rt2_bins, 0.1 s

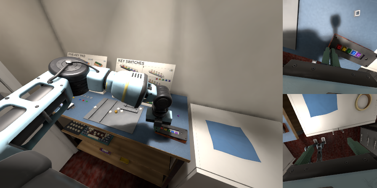R 415 -377 200, 0 0 -100, 0 -100 0, 110. L 490 43 35, 0 0 -100, 12 -99 0, 5. Base. Camera 195 28 469, 76 25 -60, 32 -95 0

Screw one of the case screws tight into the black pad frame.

0 128 128 128 128 128 128 0 128 128 128 128 128 85 254 128 128 128
